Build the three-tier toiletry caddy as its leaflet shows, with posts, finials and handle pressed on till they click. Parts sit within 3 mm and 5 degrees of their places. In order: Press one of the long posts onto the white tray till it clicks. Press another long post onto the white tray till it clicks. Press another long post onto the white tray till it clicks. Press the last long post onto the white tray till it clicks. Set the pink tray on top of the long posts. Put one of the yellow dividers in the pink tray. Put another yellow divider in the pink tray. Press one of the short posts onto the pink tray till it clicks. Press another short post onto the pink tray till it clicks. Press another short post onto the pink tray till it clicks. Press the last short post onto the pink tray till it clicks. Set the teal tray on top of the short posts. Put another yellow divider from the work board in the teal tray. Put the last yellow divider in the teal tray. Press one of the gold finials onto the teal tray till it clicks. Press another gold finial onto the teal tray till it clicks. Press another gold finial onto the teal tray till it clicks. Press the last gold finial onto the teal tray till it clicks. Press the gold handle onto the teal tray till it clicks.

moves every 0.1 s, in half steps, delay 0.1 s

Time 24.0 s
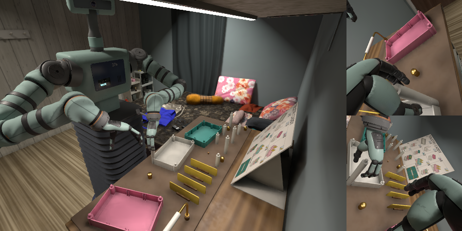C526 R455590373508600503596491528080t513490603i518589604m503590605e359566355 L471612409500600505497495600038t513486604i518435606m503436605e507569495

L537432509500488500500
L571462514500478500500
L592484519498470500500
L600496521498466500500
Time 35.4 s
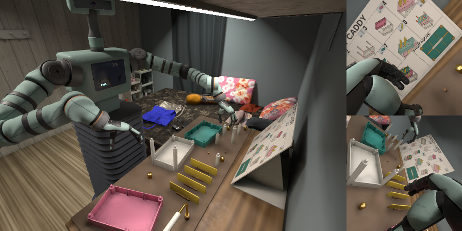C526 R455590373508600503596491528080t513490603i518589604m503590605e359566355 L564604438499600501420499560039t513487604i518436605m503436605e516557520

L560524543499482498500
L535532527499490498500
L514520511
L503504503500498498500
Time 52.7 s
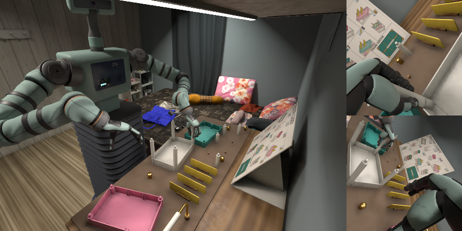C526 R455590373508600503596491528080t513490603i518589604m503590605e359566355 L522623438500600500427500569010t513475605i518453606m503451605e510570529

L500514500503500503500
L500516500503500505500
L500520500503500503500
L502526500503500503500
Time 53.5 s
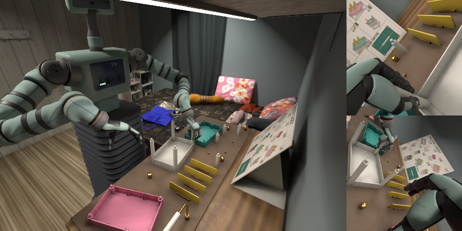C526 R454589373509600503596491528080t513490603i518589604m503590605e360566355 L522626437496600502427496569008t514475605i517457605m503452604e510571526

hold
Lt500488496i500507497m500502499
L501512504t500496499i500502499m500501500
L501504504t500501500i500499500m500499500
L501498504t500501500i499499500m500499500
L501494504t500501500i499498500m500498500
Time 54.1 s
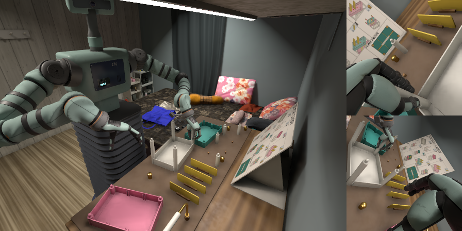C526 R454590373508600503596491528080t513490603i518589604m503590605e360566355 L522626437496600503427495569010t515476605i518456605m503451605e510571526

Lt500502500i500498500m500497500
Lt499504500i500493500m500494501
L497496503t498509499i500483499m500490500
L498494501t498507499m500492500e505492495
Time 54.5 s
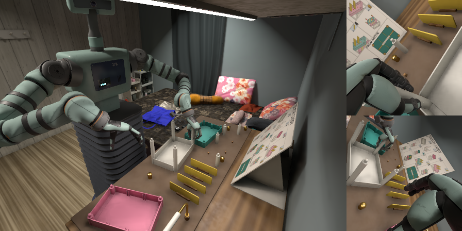C526 R455589373508600503596491528080t513490603i518589604m503590605e359566355 L522626438496600503427495568019t515480605i517451605m503447605e510571527

L498484501t499502500i500491500m500495500
L498470501t499497500i500498500
L500444502
L500420502i500501500
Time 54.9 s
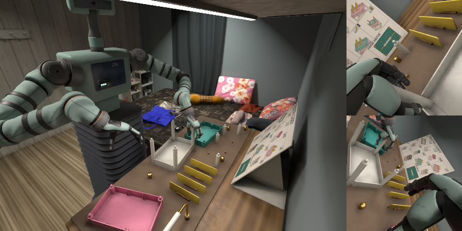C526 R455590373508600503596491528080t513490603i518589604m503590605e359566355 L522621438496600503427495568032t513483605i517439605m503440605e512566527

L500406502
L500406502
L498426501
L498450501
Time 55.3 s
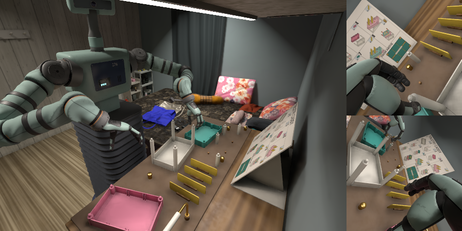C526 R455589373508600503596491528080t513490603i518589604m503590605e359566355 L522604438497600503427495568030t513482604i517439605m503440605e515559527

L500472502
hold
hold
hold
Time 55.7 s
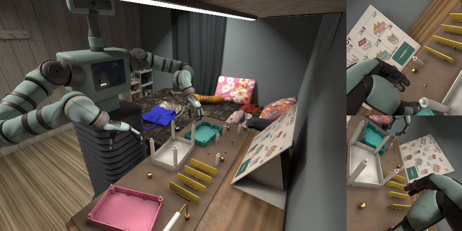C526 R455590373508600503596491528080t513490603i518589604m503590605e359566355 L522597438496600503427495568030t513482604i517439605m503440605e517555527

B500496504
B498485516
B497470532
B496457547
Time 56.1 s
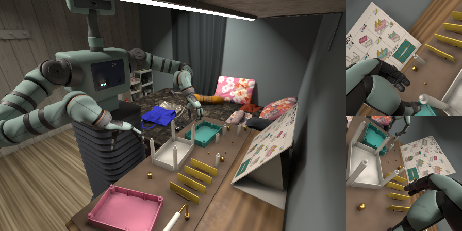C526 R456589373508600502595492531080t513490603i518589604m503590605e360566352 L522598440496600503425495566030t513482604i517439605m503440605e514555527

L487492487502500499500 B495448556
B495445558
B496448555
B497456547
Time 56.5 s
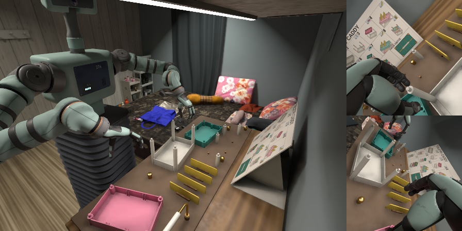C526 R457590364508600505588491547080t513490603i518589604m503590605e367566330 L510597441496600503415495553030t513482604i517439605m503440605e491555527

L508502510 B497469534
B498485517
hold
hold
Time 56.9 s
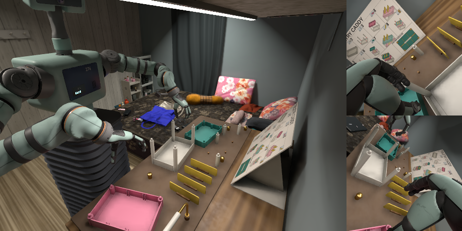C526 R460590361507600505584491554080t513490603i518589604m503590605e375566317 L506597442495600503411495545030t513482604i517439605m503440605e476555527

hold
hold
hold
hold
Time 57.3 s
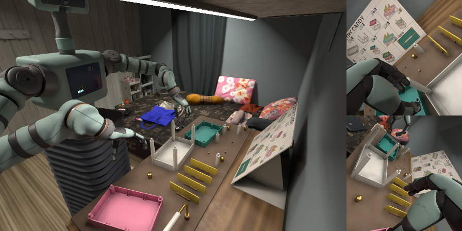C526 R460589362507600505584491554080t513490603i518589604m503590605e374566317 L507597443495600502411495545030t513482604i517439605m503440605e476555526

hold
hold
R497504497500496498500t500501500i500499500m500499500 L519496525499506498500
R495514487502490499500t500506501i500494501m500493500 L539494546497514495500
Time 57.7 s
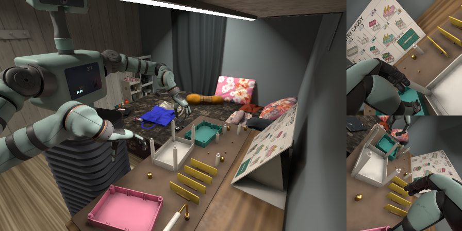C526 R460590361507600505584491554080t513490603i518589604m503590605e374566317 L507597443496600502411495546030t513482604i517439605m503440605e476555526

R491520477505486497500t500511501i500489501m500488500 L554492562495520495500
R490524471505484497500t500515501i500486501m500488500 L563492572493522494500
R489526467503482495500t500513500i500488500m500488500 L569492575494522492500
R488526464505480495500t500511500i500489500m500488500 L571492576494524492500
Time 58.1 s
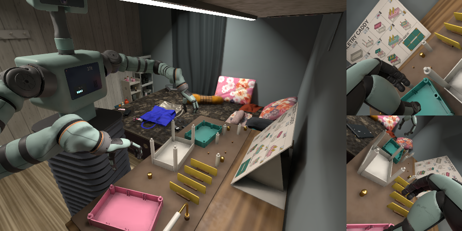C526 R458595356509599509577487563061t513503605i518576606m503577605e369569318 L520596457500600499419500559030t513482604i517439605m503440605e471552537

R487526460505480497500t500512500i500490500m500488500 L569492575494524492500
R487526458505480495500t500513500i500488500m500488500 L565492573496522493500
R487526458505480495500t500504500i500497500m500499500 L552494557497518493500
R487524458505480497500t501519495i500488497m500494498 L536494541497514493500
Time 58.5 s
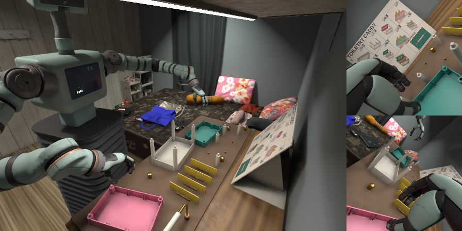C526 R456601347511598516566481573033t513517605i518562606m504563605e366572319 L535595472504600494430507571030t513482604i517439605m503440605e467550544

R487524458505480497500t500502500i500496500m500495500 L515496522
R487524460503478495500t500507499i500493499m500496500 L503496507
R487524460503478495500t502520493i499485495m500491498
R489526460505480497500t500501500i500499500m500499500
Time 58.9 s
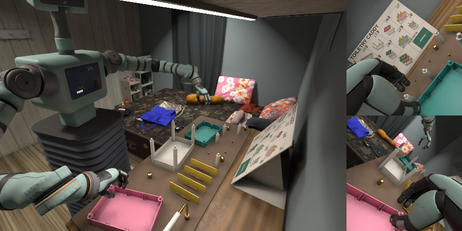C526 R453607338511597521552476582019t513525603i518555605m504559605e367574320 L539595476506600493434509574030t513482604i517439605m503440605e466550545

R490530465505480497500t499492502i500507502
R491534469505480497500i501510503
R493540476503480497500
R493542484503480497500
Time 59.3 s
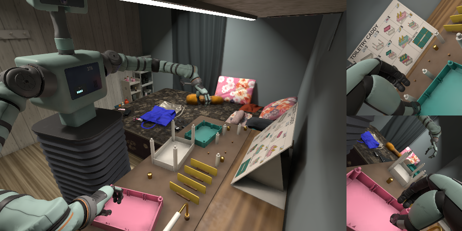C526 R452615331510596527538471588022t512523604i518557605m503558605e372576322 L539595476506600493434509574030t513482604i517439605m503440605e466550545

R496538493503482497500
R498534500503486497500
R498530501
R498524501500498500500
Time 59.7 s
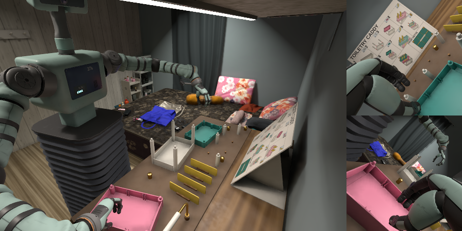C526 R451624329509594531526467591024t512521604i518558605m503558605e379578324 L539595476506600493434509574030t513482604i517439605m503440605e466550545

R498512500
hold
hold
hold
hold
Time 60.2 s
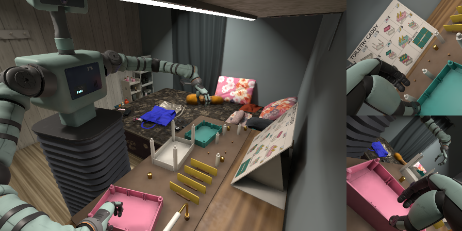C526 R451627329509595531526467591024t512521604i518558605m503558605e381579325 L539595476506600493434509574030t513482604i517439605m503440605e466550545

hold
hold
R498498500
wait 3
R498522500t500505500i500495500m500496500
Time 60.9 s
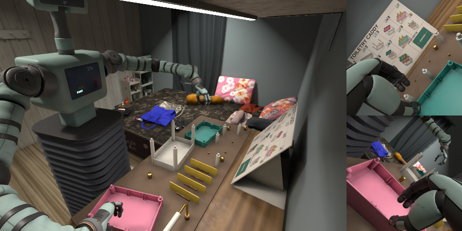C526 R451627329509595531526467591024t512521604i518558605m503558605e381579325 L539595476506600493434509574030t513482604i517439605m503440605e466550545

R499546498500498500500
R498546500t500505500i500495500m500495500
R498536501t500505500i500495500m500495500
R498520501i500495500m500495500
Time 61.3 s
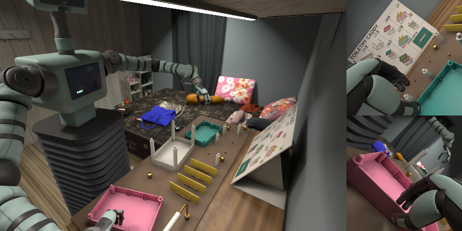C526 R451636328508594532525467591014t512526604i518553605m504553605e385582328 L539595476506600493434509574030t513482604i517439605m503440605e466550545

Rt500504500i500494500m500495500
Rt500504500i500494500m500495500
Rt500505500i500494500m500495500
Rt500505500i500495500m500495500
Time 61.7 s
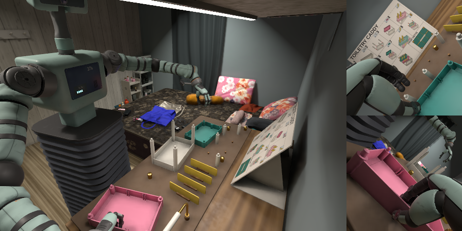C526 R451638329509595532525467591003t512531605i518546606m504547605e386583329 L538595476506600493434509574030t513482604i517439605m503440605e466550545

Rt500501500m500497500
Rt502517493i498486494m500496497
Rt505533481i497476486m501491494
Rt508543469i497471480m501487492
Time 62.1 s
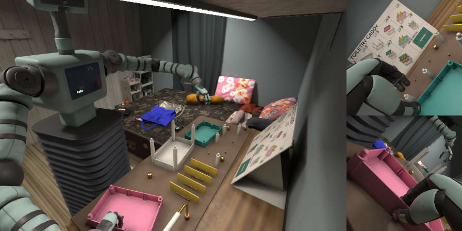C526 R451638328508595531525468591000t512532605i517543606m503544605e386583329 L539595476506600493434509574030t513482604i517439605m503440605e466550545

Rt508540470
Rt508539471i497471481m500485491
Rt508539472
hold
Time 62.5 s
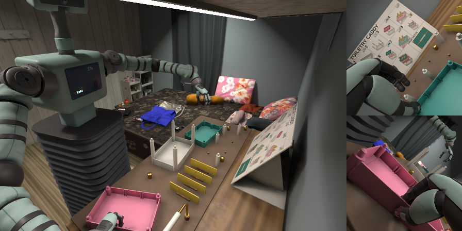C526 R451638328508595531525468591000t512535603i518543605m504545605e386583329 L539595476506600493434509574030t513482604i517439605m503440605e466550545

hold
R498480501
R498462501500502498500
R499450504500510498500
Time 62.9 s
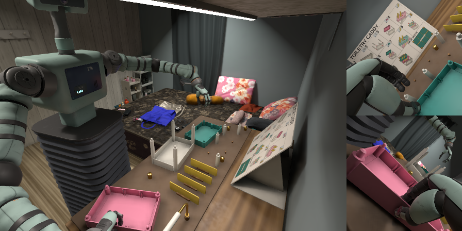C526 R451635328509595531526468591000t512535603i518543605m504545605e385582328 L539595476506600493434509574030t513482604i517439605m503440605e466550545

R504442509500518500500
R508436518500526500500
R514432528502530500500
R521432536502530499500
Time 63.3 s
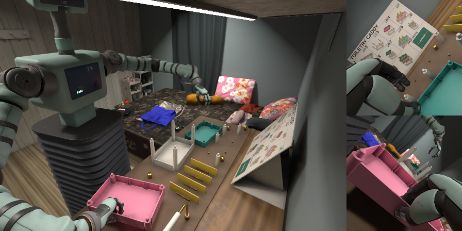C526 R453623331513595528540469586000t512535603i518543605m504545605e376580325 L538595476506600493434509574030t513482604i517439605m503440605e466550545

R525438543502530499500
R528444549502532499500
R529448554502532499500
R528454556502532499500
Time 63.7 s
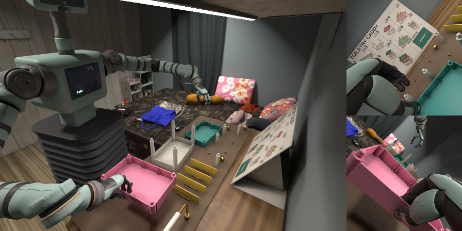C526 R459610341520595525559468575000t512535603i518543605m504545605e368579324 L539595476506600493434509574030t513482604i517439605m503440605e466550545

R529458560502532500500
R529462562500532500500e507506504
R528464564500530498500
R528464566500530498500
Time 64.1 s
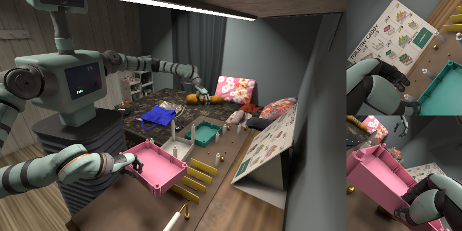C526 R467601355525595518577469556000t512535603i518543605m504545605e368580324 L539595476506600493434509574030t513482604i517439605m503440605e466550545

R527468568502532499500
R527470568502532499500m501484490e540526524
R525472569500532498500e550536534
R525474569500532498500e557538540
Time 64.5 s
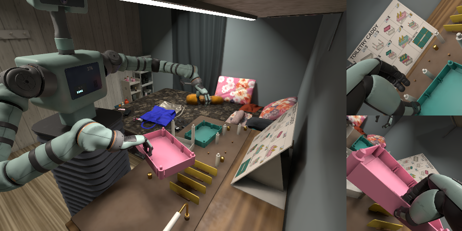C526 R473596368529595513587468539000t512535603i518543605m503545605e374582326 L539595476506600493434509574030t513482604i517439605m503440605e466550545

R525476571500532498500e565538548
R523476571500532498500e569536557
R521478570502532500500e571534568
R520482574502530500500
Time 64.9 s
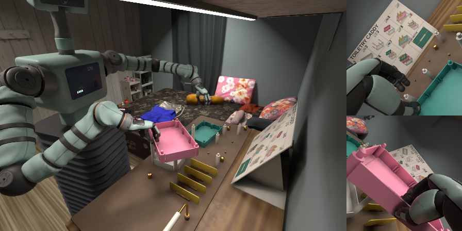C526 R478591384531595506593468517000t512535603i518543605m503545605e388590337 L539595476506600493434509574030t513482604i517439605m503440605e466550545

R517484576500530498500
R515486575500532498500
R514486575500532500500
R511488576500532500500e555504589
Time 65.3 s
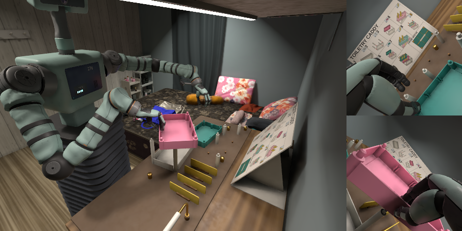C526 R483589400532595499595468494000t512535603i518543605m503545605e402597356 L539595476506600493434509574030t513482604i517439605m503440605e466550545

R509492576500532500500e555488574
R505496575500530498500e546488578
R501498576500530498500e530494593
R495504575500532500500e519494595
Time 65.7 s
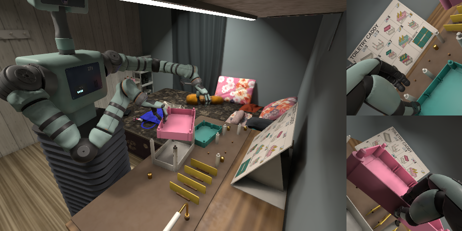C526 R485588417530595491590468472000t512535603i518543605m503545605e413596375 L539595476506600493434509574030t513482604i517439605m503440605e466550545

R487510573500530500500t509538473e514490583
R483520556499528498500e505492561
R483530537500524498500e497498540
R487530520500514500500e499500514
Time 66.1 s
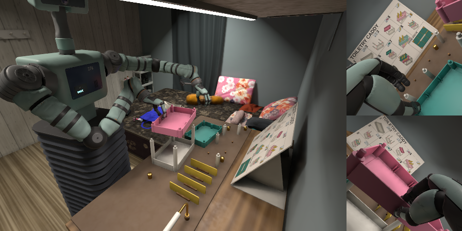C526 R483592431528595484582468452000t512535604i518543605m503545605e416595394 L539595477506600493434509574030t513482604i517439605m503440605e466550545

R492526506500504500500e504498493
R496514499e505498489
Re503498495
R496496499
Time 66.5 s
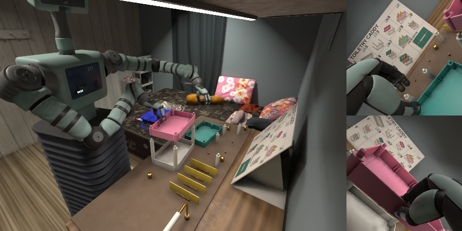C526 R482597433527595483580468449000t512535604i518543605m503545605e416595395 L539595476506600493434509574030t513482604i517439605m503440605e466550545

hold
hold
Rm502483489
R497496497
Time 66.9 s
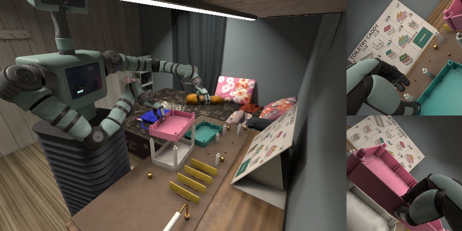C526 R482597433527595483580468449000t512535604i518543605m503545605e416595395 L539595477506600493434509574030t513482604i517439605m503440605e466550545

hold
R497496497
hold
hold
R496506499499502498500e506496493
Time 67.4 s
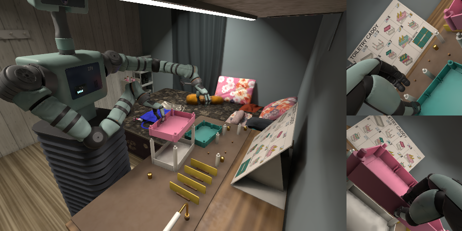C526 R482597433527595483580468449000t512535604i518543605m503545605e416595394 L539595476506600493434509574030t513482604i517439605m503440605e466550545

R499514498499504498500e507496489
R499514498e507496489
R497512497e507496489
R496506499
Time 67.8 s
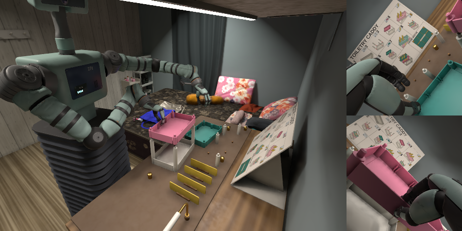C526 R482600433527594482579467448000t512535604i518543605m503545605e416595393 L539595476506600493434509574030t513482604i517439605m503440605e466550545

hold
hold
hold
R498498500500500498500
R499500498e508492492
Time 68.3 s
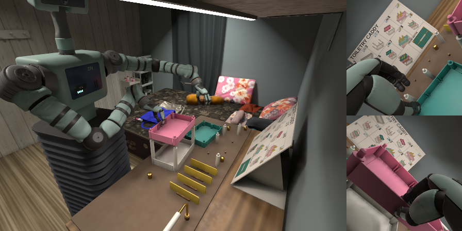C526 R482601433527595482579467448000t512535604i518543605m503545605e417595392 L539595476506600493434509574030t513482604i517439605m503440605e466550545

R499508498e511490488
R499516498e509492488
Re506496493
R496500499
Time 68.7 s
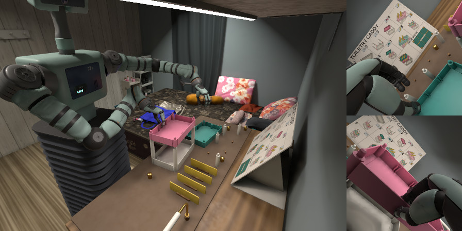C526 R482604433528594482579467448000t512534604i518542605m503545605e418594390 L539595476506600493434509574030t513482604i517439605m503440605e466550545

hold
hold
R498502500t507531482i497477487m502487492
R498506500t502511496i499492497m501495498e510492492
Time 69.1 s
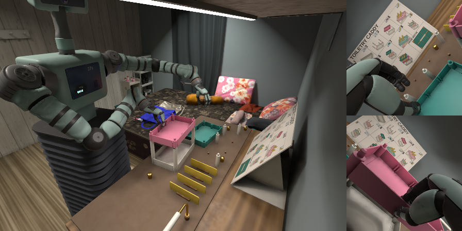C526 R482604433528594482579467448000t512534604i518543605m503545605e418594389 L539595476506600493434509574030t513482604i517439605m503440605e466550545

Rt500499500i500501500m501500500e512490491
Rt500499500i500501500m501501500
Rt500499499i500502499m500502499e509492496
Rt500499499i500502499m500502499
